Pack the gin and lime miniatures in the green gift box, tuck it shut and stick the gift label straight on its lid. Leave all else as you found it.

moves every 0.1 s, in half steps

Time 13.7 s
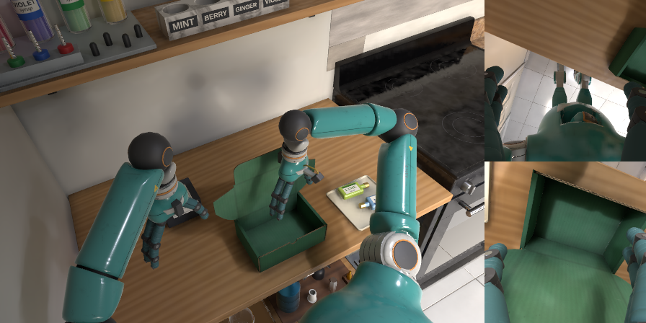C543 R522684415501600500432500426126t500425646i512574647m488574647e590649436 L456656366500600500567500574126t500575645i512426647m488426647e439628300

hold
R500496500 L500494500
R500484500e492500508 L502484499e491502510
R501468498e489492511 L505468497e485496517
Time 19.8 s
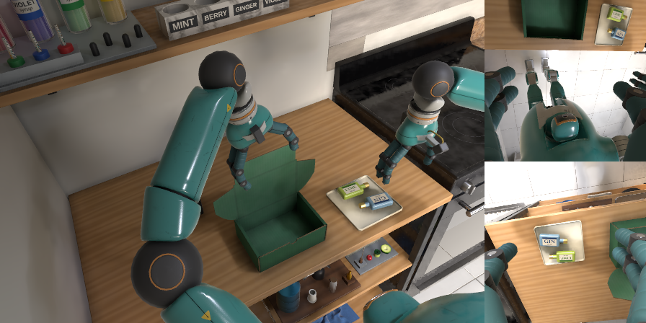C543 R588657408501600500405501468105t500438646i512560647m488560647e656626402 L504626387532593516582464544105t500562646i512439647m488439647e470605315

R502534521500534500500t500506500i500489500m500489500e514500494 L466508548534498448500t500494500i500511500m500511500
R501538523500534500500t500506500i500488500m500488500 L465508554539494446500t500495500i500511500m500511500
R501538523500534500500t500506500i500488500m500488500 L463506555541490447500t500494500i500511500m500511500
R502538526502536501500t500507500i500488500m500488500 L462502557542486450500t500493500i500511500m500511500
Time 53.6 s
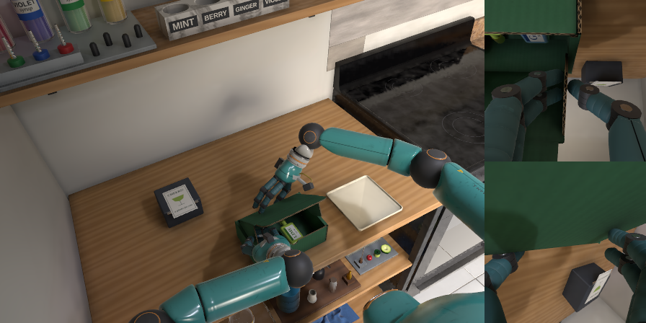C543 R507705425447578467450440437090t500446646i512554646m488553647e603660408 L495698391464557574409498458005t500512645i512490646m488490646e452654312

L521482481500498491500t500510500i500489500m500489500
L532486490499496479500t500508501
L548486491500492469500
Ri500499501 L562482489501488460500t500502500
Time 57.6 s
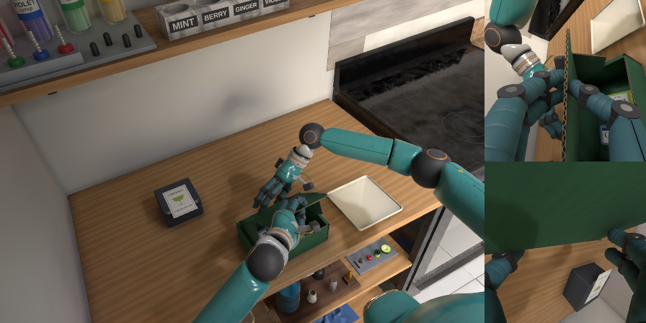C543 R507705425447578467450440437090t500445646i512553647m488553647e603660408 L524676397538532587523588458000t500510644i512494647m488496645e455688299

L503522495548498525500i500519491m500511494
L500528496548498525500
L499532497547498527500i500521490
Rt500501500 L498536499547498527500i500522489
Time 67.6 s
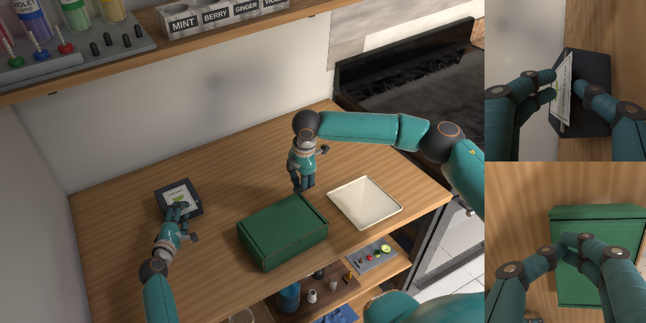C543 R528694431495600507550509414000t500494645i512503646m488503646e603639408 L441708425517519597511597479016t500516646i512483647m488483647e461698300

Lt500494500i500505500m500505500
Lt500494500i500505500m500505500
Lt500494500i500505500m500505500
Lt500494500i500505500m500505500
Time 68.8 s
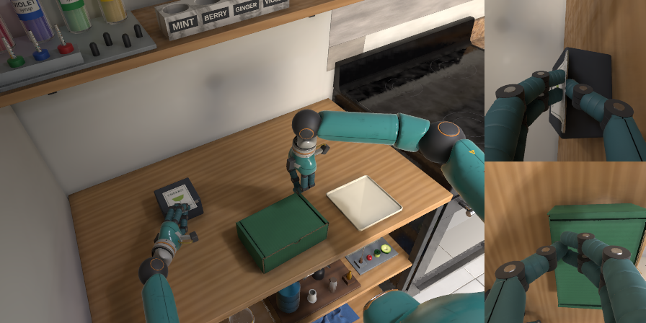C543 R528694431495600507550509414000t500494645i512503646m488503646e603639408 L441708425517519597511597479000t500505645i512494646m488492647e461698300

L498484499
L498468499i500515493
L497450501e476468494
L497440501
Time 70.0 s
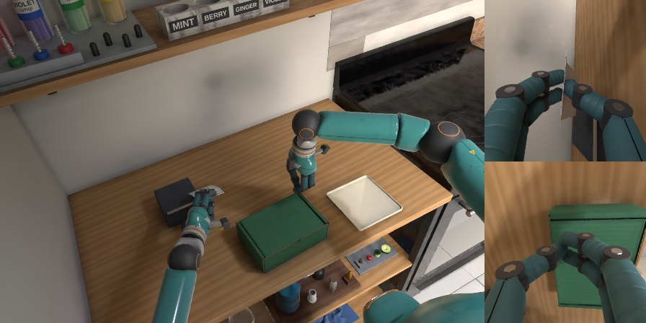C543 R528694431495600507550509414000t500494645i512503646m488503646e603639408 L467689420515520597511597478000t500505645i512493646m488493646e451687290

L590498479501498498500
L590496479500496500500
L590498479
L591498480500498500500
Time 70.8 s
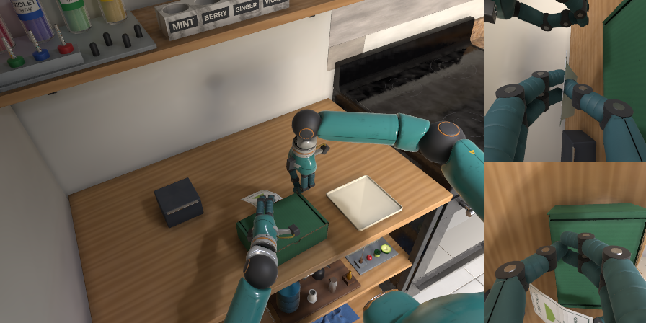C543 R528694431495600507550509414000t500494645i512503646m488503646e603639408 L507687410511520597512597479000t500505645i512493646m488493646e472713295

L562498485
L540500492500498500500
L517500498
hold
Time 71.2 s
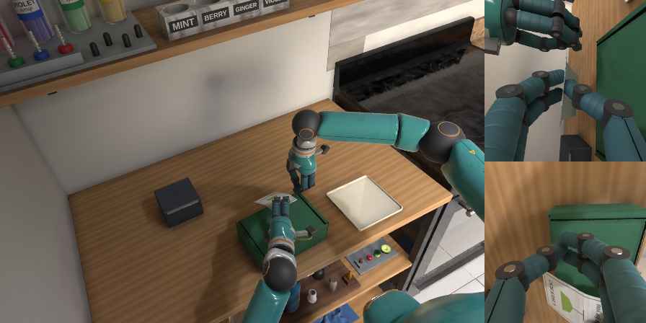C543 R528694431495600507550509414000t500494645i512503646m488503646e603639408 L514687409510520598512597479000t500505645i512493646m488493646e478717298

hold
L505512491500504500500
R496502498 L511524483500508500500i500516491
R478506491 L512528481
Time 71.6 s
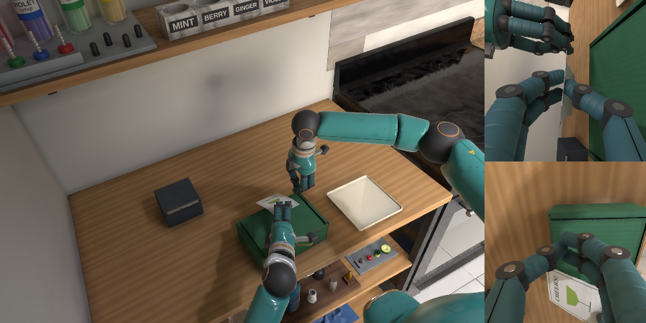C543 R528694431495600507550509414000t500494645i512503646m488503646e603639408 L516691406513520597512597479000t500505645i512493646m488493646e478718295

R456508482 L511526483500504500500
R447510477e447500480 L508524484496502498500
R445512476e447500477 L505524487489500494500
R449516476 L505520491484500492500
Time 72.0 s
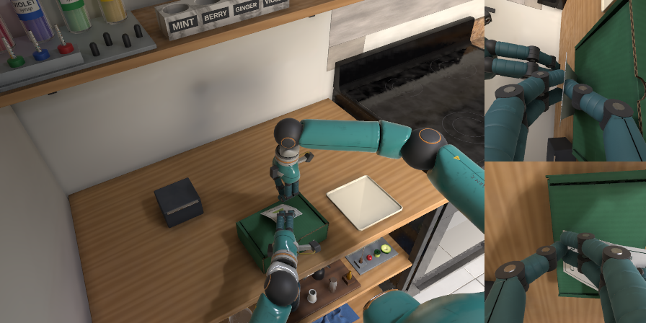C543 R517696427495600508550509414000t500494645i512503646m488503646e592640404 L517695404515523596513596475000t500505645i512493646m488493646e479719291

R458526476 L505520494480500492500
R470530480 L504512497482500491500
R480534483 L501510498484500492500
R489532490 L501506498489500494500
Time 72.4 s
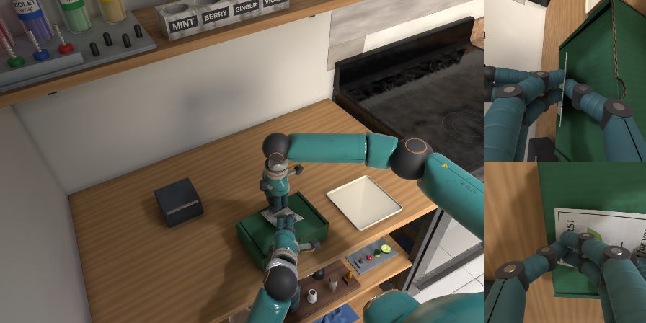C543 R510703422496600507550509414000t500494645i512503646m488503646e585644401 L518699402517535592520590462000t500505645i512493646m488493646e478718293

R496524498
R498514499 L500500500
hold
hold
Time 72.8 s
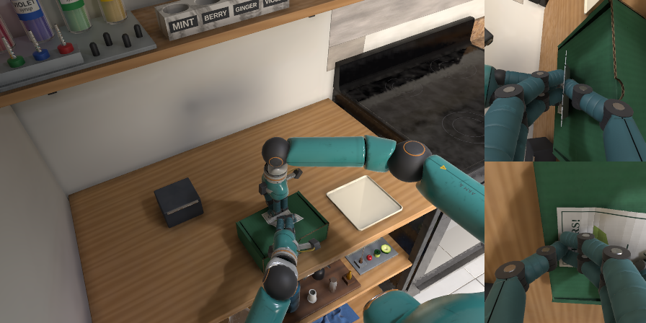C543 R509706422495600508550509414000t500494645i512503646m488502646e585645401 L518699402517536592521590461000t500505645i512493646m488493646e478718294

Rt500504498i500497499m500497499
R500504500t500509496i500493497m500494497
R500510500t500513494i500491496m500491496
R500516500
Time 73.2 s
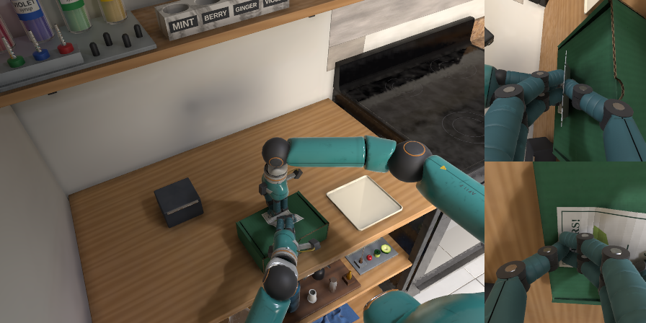C543 R509706422495600508550509414000t500496644i512501645m488502645e585645401 L518699402517536592521590461000t500505645i512493646m488493646e478718294

R501516498
R504518497
hold
R505518496
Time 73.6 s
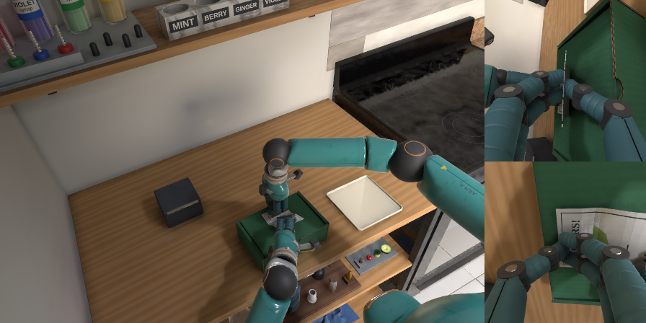C543 R509706422495599509550510414000t500496644i512501645m488501645e585646401 L518700402517536592521590461000t500505645i512493646m488493646e478718293

hold
hold
Lt500486492i500513494m500512494
Rt500511495 Lt500495498i500504498m500504498
R504516497 Lt500501500i500499500m500499500
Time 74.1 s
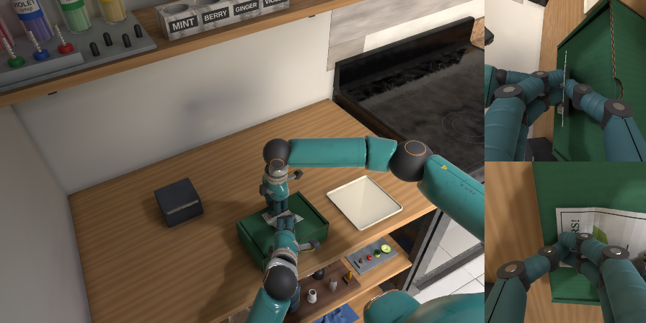C543 R510706422495599509550510414000t500496644i512501645m488501645e586646401 L518700402517536592521590461000t500505645i512493646m488493646e478718293

Lt500502500i500498500m500498500
Lt500503500i500497500m500497500
L499498502t500504500i500496500m500496500
Lt500511500i500493500m500493500
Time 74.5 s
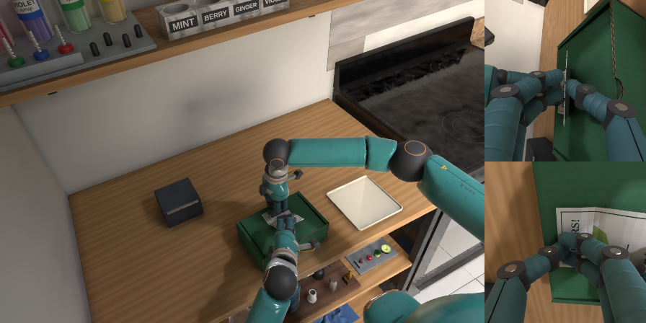C543 R510706422495599509550510414000t500496644i512501645m488501645e586646401 L518699402517536592521590461001t500508645i512490646m488490647e478718294

Lt500513500m500494500
Lt500512500
Lt500508500
Lt500504500m500499500
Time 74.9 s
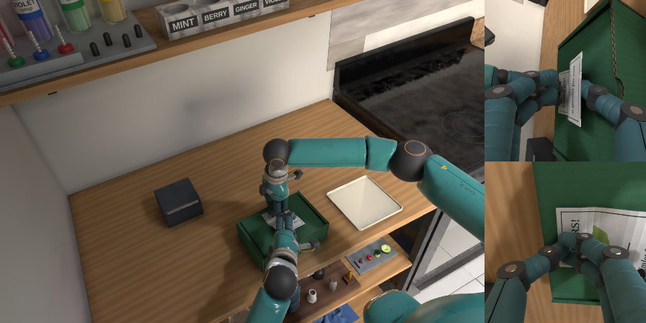C543 R510706422495599509550510414000t500496644i512501645m488501645e586646401 L518699402517536592521590461020t500522645i512484646m488484647e478718294

L502498496t500501500
L504498493t500499500
L507498490t500498500
L508498488t500496500
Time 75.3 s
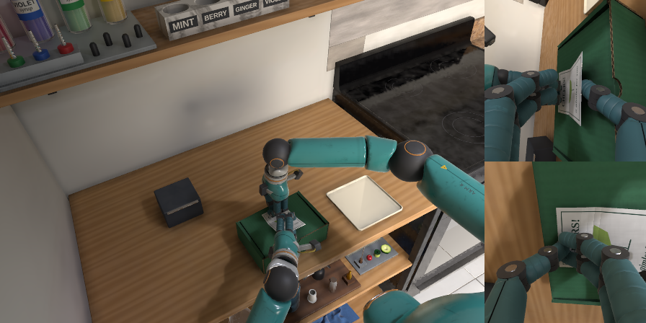C543 R510706422495599508550510414000t500496644i512501645m488501645e586646401 L518699402516536592520590461023t500524646i512484646m488484647e478718293

L509498487t500495500
L510498485t500494499
L516494474t500494499
L516492465
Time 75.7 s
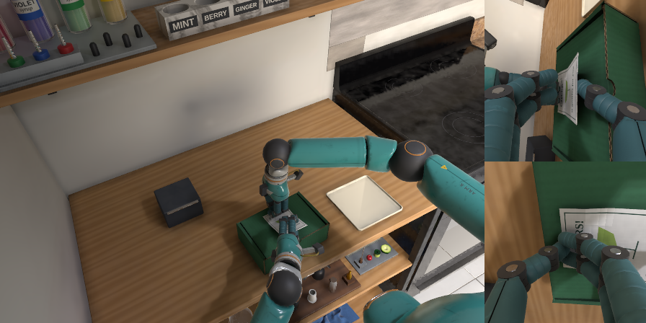C543 R510706421495600508550510414000t500496644i512501645m488501645e586646401 L520699399516536592520590462019t500520646i512484646m488484647e478719292

Rt500510495 L494488463t500497499
L468484461t500498499
R503516499 L443476457
R503518499 L432472458
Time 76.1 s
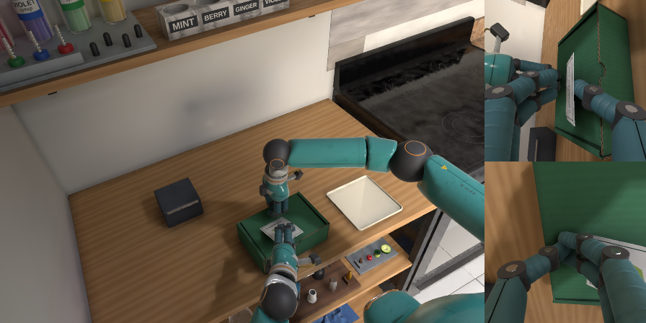C543 R510706421495600508550510414000t500497644i512501645m488501645e586646401 L514694389517536592520590461015t500516645i512484646m488484647e473717284

L441476465t500501500
L456482475
L476492490
L492498498t500501500
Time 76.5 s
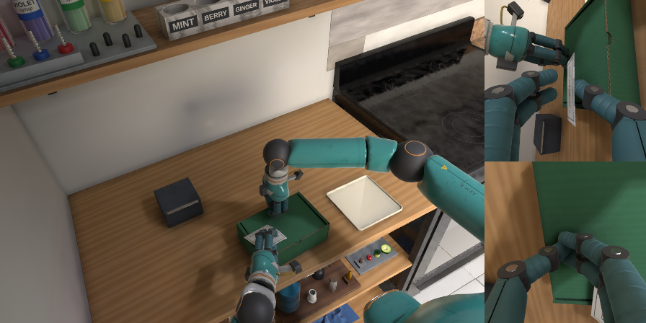C543 R510706421495599508550510414000t500497644i512501645m488501645e586646401 L505690383517536592520590461016t500516645i512484646m488484647e466712275

hold
L499500502
Lt500501501
hold
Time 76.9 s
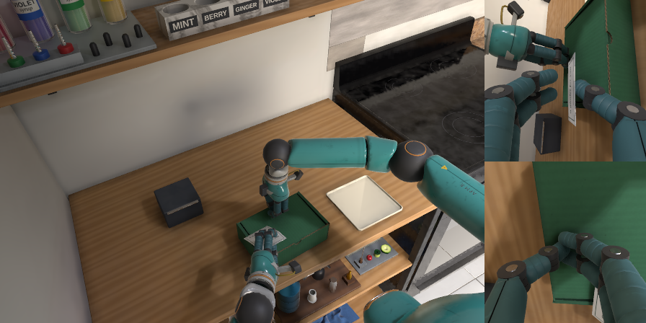C543 R510706421495600508550510414000t500497644i512501645m488501645e586646401 L505690383517536592520590461016t500517645i512484646m488484647e465712275

L498502504
L497502505
hold
hold
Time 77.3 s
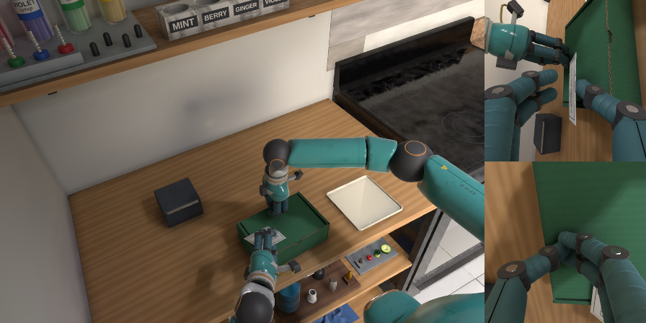C543 R510706421495600508550510414000t500497644i512501645m488501645e586646401 L505690383517536592520590461017t500518646i512484646m488484647e465712275

hold
hold
R500500504t500504499i500499500m500499500 L503488504
R498484508t500475507i500527507m500527507 L505476507
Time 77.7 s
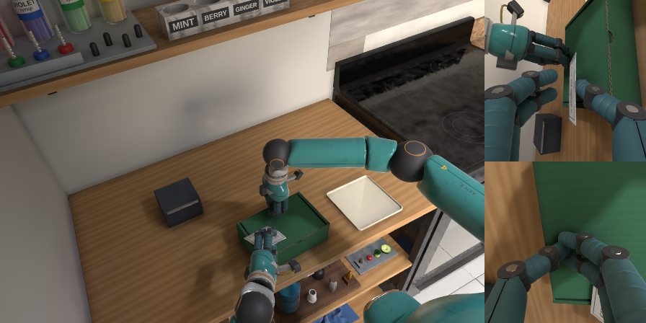C543 R510706421495600508550509414000t500496644i512501645m488502645e585646401 L505690383517536592520590461017t500518646i512484646m488484647e465711276

R494468512500502500500t500444506i500550507m500549507 L511474514
R491462513504500502500t500437501i500563500m500558502 L514482521
R489470517507500504500t500454495i500549495m500546496 L518494527t500499499
R489478521511500506500t500477494m500529494 L519500532500498500500
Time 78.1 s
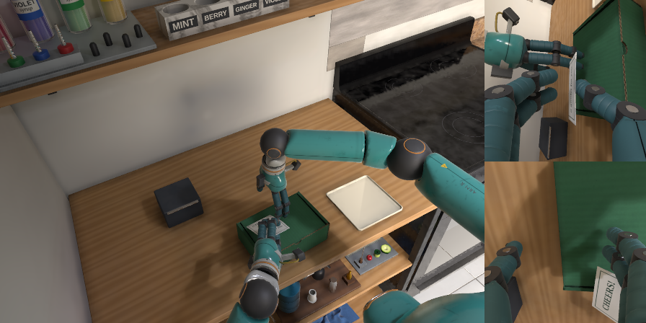C543 R508699425494599511549512414106t500436649i512561650m488558651e583642399 L508685388517536592520590461017t500518646i512484646m488484647e466710285

R487480525510500507500m500514495 L518500534
R487480525512500508500 L518500534
R485480524512500506500i500501499 L517502533498498499500
R485482524512500506500 L517502533
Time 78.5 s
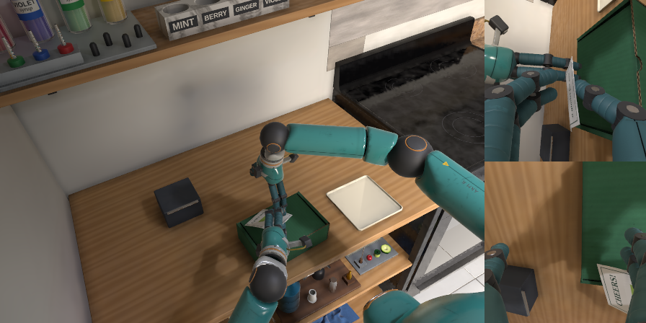C543 R505694430489598518549521415126t500427646i512572647m488571647e583640399 L511685395516536592521590462016t500517645i512484646m488484647e469710294

R485482521511500506500m500501500 L518502534500498500500t500501500
R487480525511500506500 L518502534
R486482522511498506500 L519500532t500501501
R490486520511500506500 L517500529500498500500
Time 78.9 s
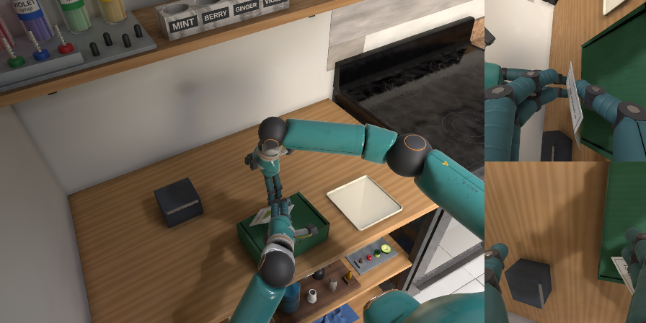C543 R502689436485595527548531418126t500426646i512572646m488572647e582638398 L516685403515536592522590462017t500518645i512484646m488484647e473710302

R494494511 L510500516
hold
hold
hold
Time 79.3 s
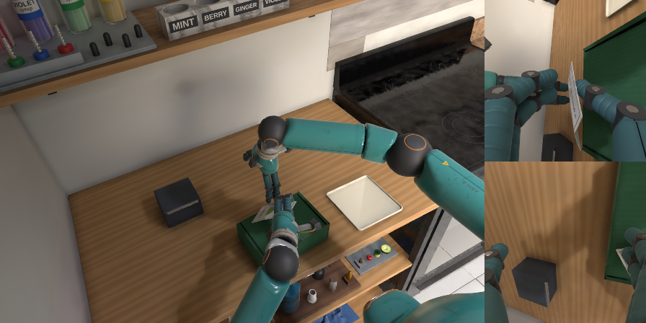C543 R501688437483594530547534419126t500426646i512572646m488572647e582638398 L517685405514536592522590462017t500518646i512484646m488484647e475710304

Lt500499500
hold
hold
L499502497
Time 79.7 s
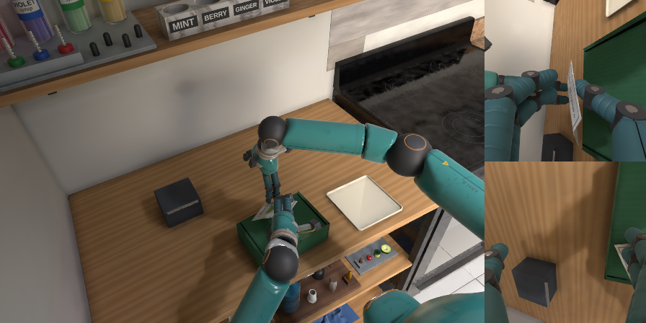C543 R501688437483594530547534419126t500426646i512572646m488572647e582638398 L517685405514536592522590462016t500517646i512484646m488484647e474710304

hold
hold
Lt500500499
hold
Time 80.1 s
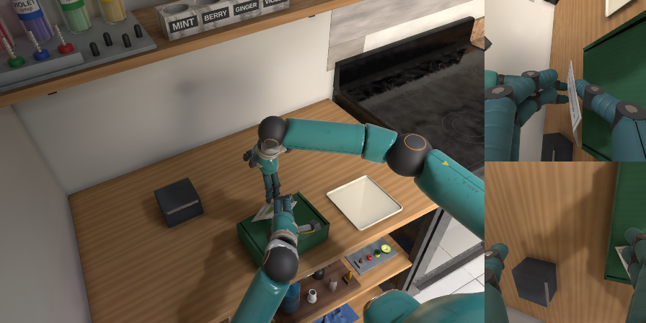C543 R501688437483594530547534419126t500426646i512572646m488572647e582638398 L517685405514536592522590462016t500517646i512484646m488484647e474710304

R500502500
hold
L500502500500502500500
L500504500501510498500
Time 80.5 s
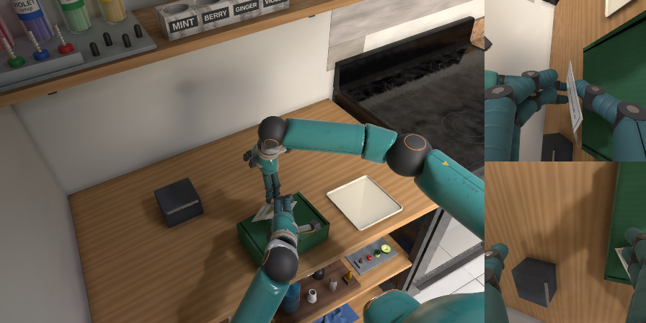C543 R501688437483594530547534419126t500426646i512572646m488572647e582638398 L517685405514536592522590462016t500517645i512484646m488484647e474710304

L497506501502518496500
L497508501503522495500t500501501
L496508498504526493500
L496508498504528493500
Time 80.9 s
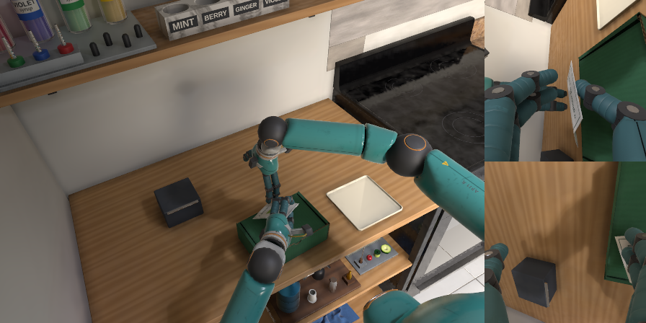C543 R501688437483594530547534419126t500426646i512572646m488572647e582638398 L517686405528534590519590461017t500518645i512484646m488484647e469708298

L496508498504528493500e463474476
L498508499504526493500e465472480
L498508499504526493500e473474486
L498506499504528493500t500499500
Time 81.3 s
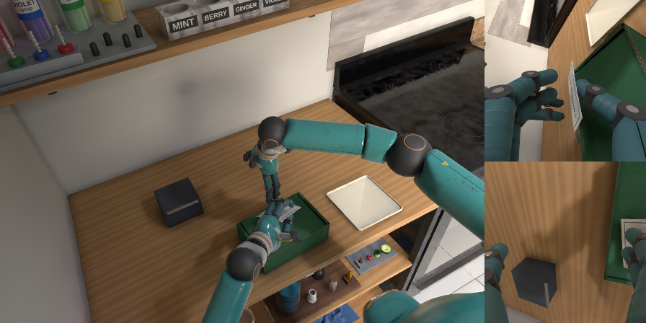C543 R501688437483594530547534419126t500426646i512572646m488572647e582638398 L517688404549529582515590460017t500518646i512484646m488484647e462703294

L498510499504526493500
L498508499503522495500
L498504499502516496500
L500500500501510498500
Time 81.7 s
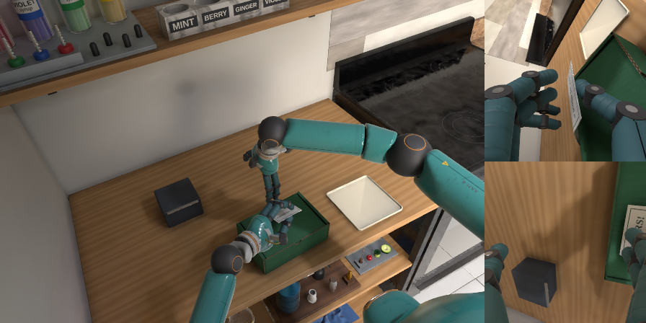C543 R501688437483594530547534419126t500426646i512572646m488572647e582638398 L516689404563525574512591459017t500517646i512484646m488484647e460701294

L502500501501504498500
Lt500500499
hold
hold
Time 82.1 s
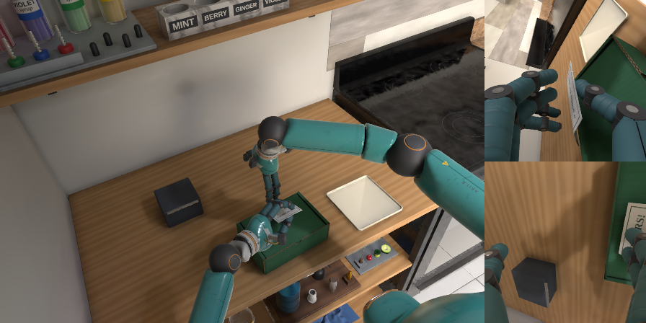C543 R501688437483594530547534419126t500426646i512572646m488572647e582638398 L516689404565524572512591460016t500517645i512484646m488484647e461701294

hold
R500506500499500502500 L501512498
R499512502 L499522497
R499520502498500499500 L500526496493500496500
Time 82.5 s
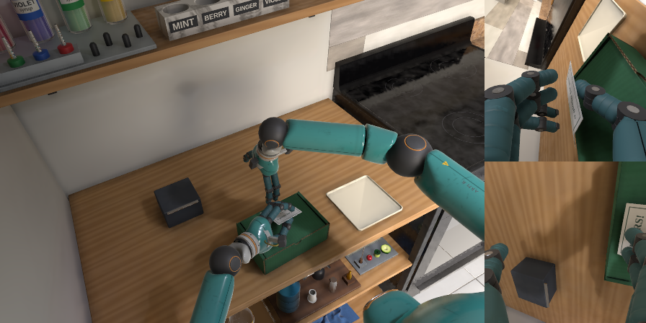C543 R501690437483594530547534419126t500426646i512572646m488572647e582639398 L516692404565524573512591460016t500517645i512484646m488484647e461702293

R500524500496500498500 L502524496486500493500t500500501
R500528500495500497500 L502522496480500490500
R500530500495500497500 L502522496477500488500
R501532498495500497500e491510495 L502522496474500484500
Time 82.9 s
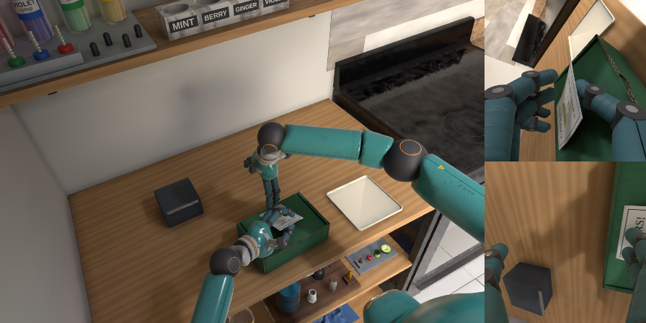C543 R501695437484595527547531418126t500426646i512572646m488572647e581642398 L517696403566528570517585449017t500518646i512484646m488484647e462702294

R501532498495500497500 L501520498472500484500
R500528500 L501516498475500487500
R499528497 L500514500480500490500t500501500
R500516500
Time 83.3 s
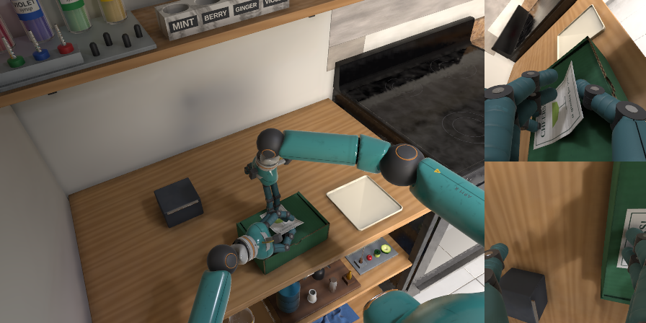C543 R501701437486596524548528417126t500427646i512572646m488572647e579644397 L517701402570534563527570434017t500518646i512484646m488484647e462701295

R500514500
R500506500 L499500502500500500500
R501496498
R504496493 Lt500499499
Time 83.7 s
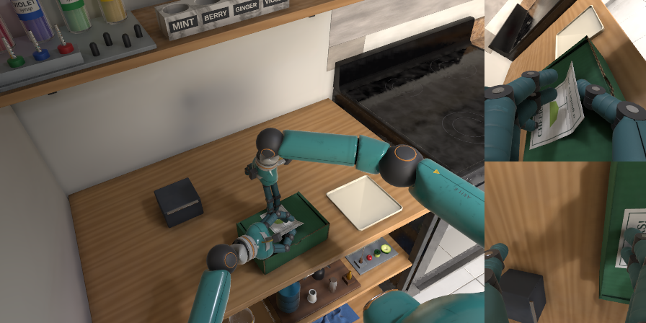C543 R501701436487596523548526416126t500427646i512571647m488572647e579644397 L517701402570534563527569433017t500518646i512484646m488484647e462701296

R508498488
R507506490
R503514495
R501516498
